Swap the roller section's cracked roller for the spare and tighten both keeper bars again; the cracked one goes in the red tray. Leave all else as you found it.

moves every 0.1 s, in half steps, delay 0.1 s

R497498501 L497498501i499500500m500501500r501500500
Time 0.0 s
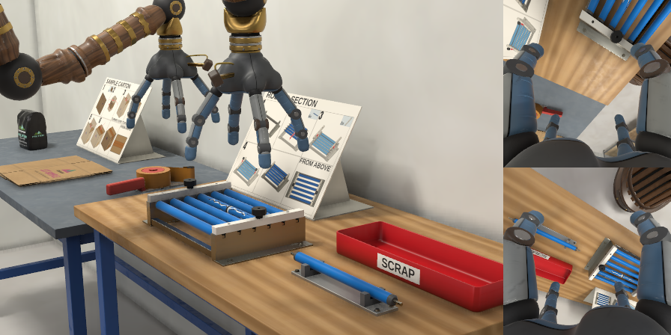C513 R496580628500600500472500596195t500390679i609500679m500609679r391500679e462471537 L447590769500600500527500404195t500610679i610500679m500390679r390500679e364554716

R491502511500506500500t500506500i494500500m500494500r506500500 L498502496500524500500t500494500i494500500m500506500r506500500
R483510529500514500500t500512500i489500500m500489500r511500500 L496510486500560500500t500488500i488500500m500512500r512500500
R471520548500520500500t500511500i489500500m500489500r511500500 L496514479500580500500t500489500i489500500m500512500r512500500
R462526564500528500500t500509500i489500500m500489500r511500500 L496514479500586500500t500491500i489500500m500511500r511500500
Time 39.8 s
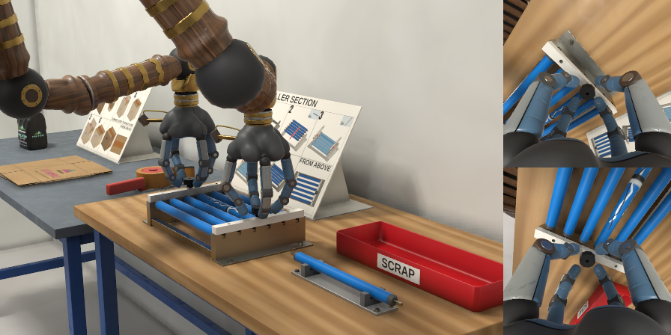C513 R500622673499600500600501504047t500466679i534500678m500533679r467500679e485541570 L458621739500600500456500590048t500534679i534500679m500466678r467500679e377558673

R499498499501594499500e459524509 L497498497501592499500
R499500499501594499500 L497496497501594499500
R497500497499570499500 L499498499500572500500
R497500497499532499500 L499498499500532500500
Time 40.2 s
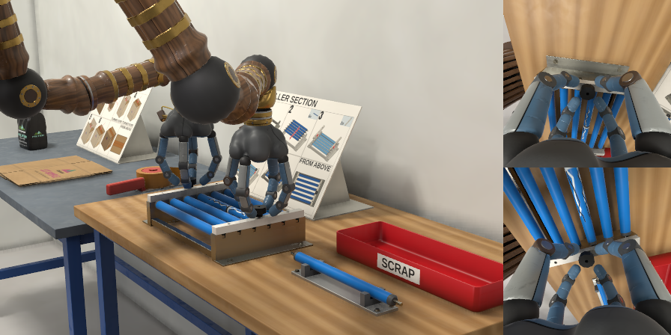C513 R500621673500600500583500444047t500466679i534500678m500533679r467500679e478545571 L458621739500600500518500598048t500534679i534500679m500466678r467500679e377558673

L500498497
hold
hold
L499498499500500500500
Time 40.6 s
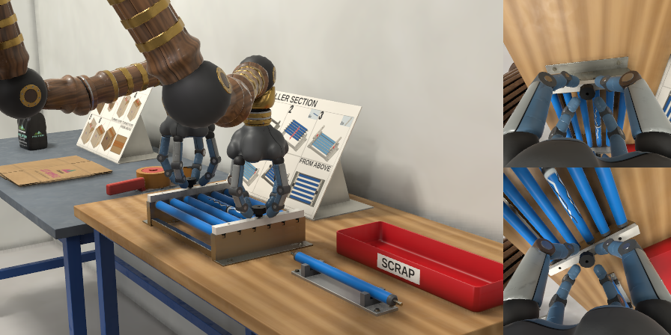C513 R500622673500600499574500432047t500466679i534500678m500533679r467500679e476546572 L458621739500600500532500595048t500534679i534500679m500466678r467500679e377558674

Rt500503500i498500500m500498500r502500500 Lt500497500i497500500m500502500r502500500
Rt500509500i493500500m500492500r508500500 Lt500492500i492500500m500507500r508500500
R499500499500498500500t500511500i489500500m500488500r511500500 L499500499500498500500t500489500i489500500m500511500r511500500
Rt500501499i499500499m500498499r502500499 Lt500499499i498500499m500501499r502500499
Rt500505498i493500497m500493497r507500497 L500498497500498500500t500495498i493500497m500507497r507500497
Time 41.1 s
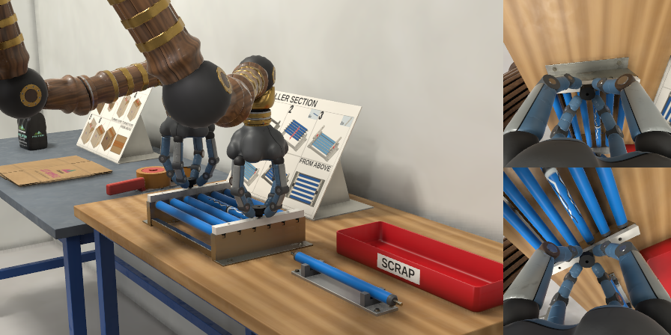C513 R500622673500600499574500433031t500475679i527500679m500526679r474500679e476546572 L458622739500600500532500595032t500525679i526500679m500473679r474500679e377558674

R499498496501498499500t500509496i489500495m500489494r512500494 Lt500497500i496500500m500503500r504500500
R497498497501490499500t500512495i485500494m500485493r515500493 L497498497500492500500t500497501i497500501m500502501r502500501
R499498499500458500500m500487494r513500494e527486499 L497498497500458500500t500503501i503500501m500501502r496500501
R499498499500424500500t500509496 L497500497500424500500t500498499i497500498m500501499r503500498
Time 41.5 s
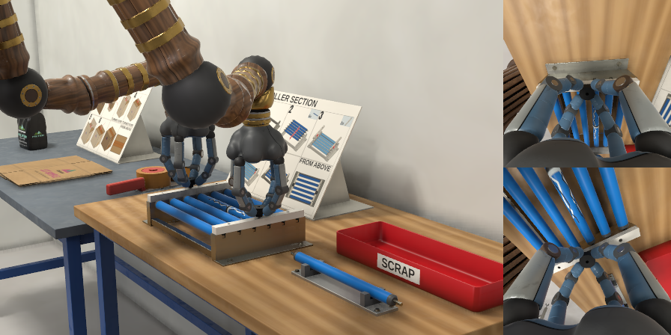C513 R500622673501600500579499439026t500477678i523501677m500523677r477501677e476546571 L458621739500600500524500597029t500524679i524500679m500475678r476500679e377558674

R500496497500410500500e548472496 L500500497500410500500t500494496i491500495m500507496r509501495
R500496497499408501500 L499498499500408500500t500489495i485500493m499512493r515501493
R500498497499406501500e549466503 L499496499500406500500m499512494
R499498499501406501500 L499496499500406500500m499510495
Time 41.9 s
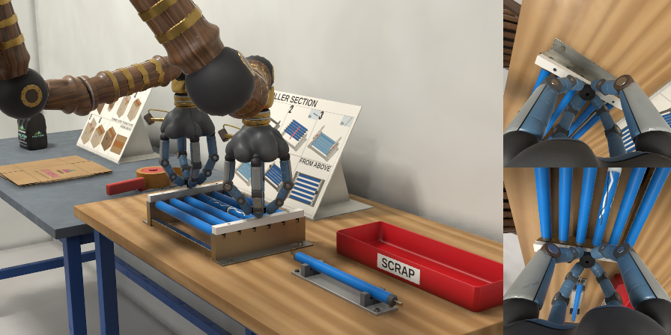C513 R500622673501600500599499513026t500477678i523500677m500523677r477501677e488539570 L458622739500600500449500586026t500523678i522501678m501477677r477499677e377558673

R499498499501408501500e548464504 L499496499500408500500
R499496499499408501500 L497496497500408500500
R499498499499406501500 L499496499500406500500i488499494
R499498499500406500500e542458510 L499496499500406500500
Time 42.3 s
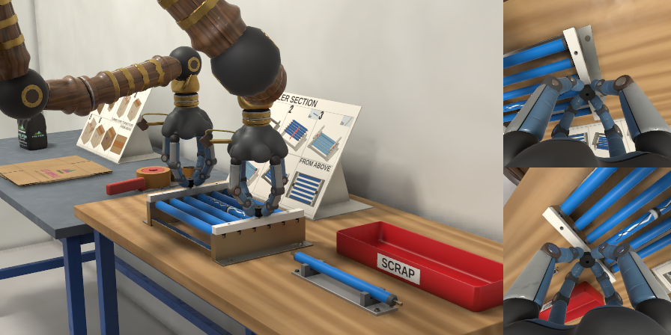C513 R500622673500600500572500569026t500477678i523500677m500523677r477501677e495533570 L458622739500600500408500539025t500523678i522501678m501477677r477499677e378558673

R497496497500408500500 L497496497500406500500
R497498497500408500500 L497496497500408500500
R499498499499406501500e538458517 L499496499500408500500
R499496499499406501500 L499496499500406500500
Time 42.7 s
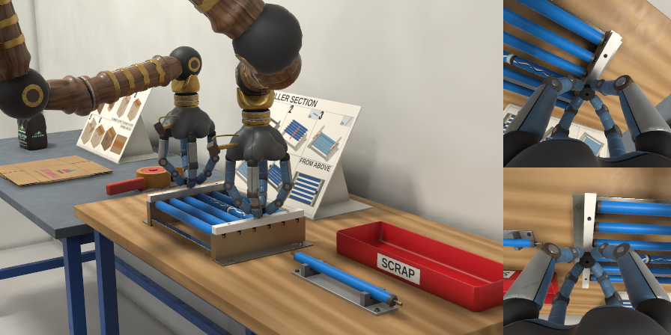C513 R500622673501600500508500600026t500477678i523500677m500523677r477501677e504525572 L458622739500600500405500468025t500522678i522500678m501477677r477499677e378558672

R497498497500408500500e532458519 L499496499500406500500
R497498497500408500500 L497496497500408500500t500491495i487498493m498510495r512503494
R497496497499406501500 L497496497500408500500
R497496497499406501500e523460522 L497496497500406500500
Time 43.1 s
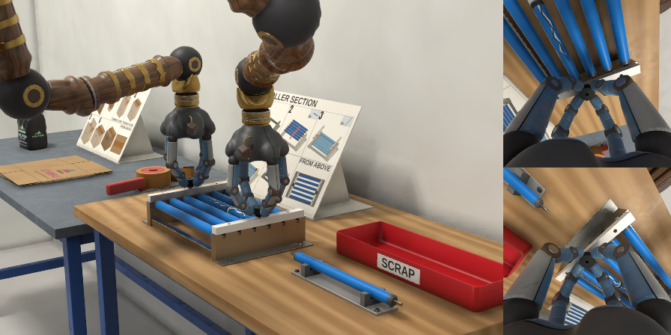C513 R500622673501600500440501580026t500477678i523500677m500523677r477500677e511516575 L458622739500600500450500413025t500522678i522500678m501477677r477499677e378558672

R499498499500408500500 L499496499500406500500
R499498496500408500500 L497496497501408499500
R499496496500406500500t500509495m499488494r512499494e518460525 L497496497501408499500
R499496499500406500500 L499496499499406499500
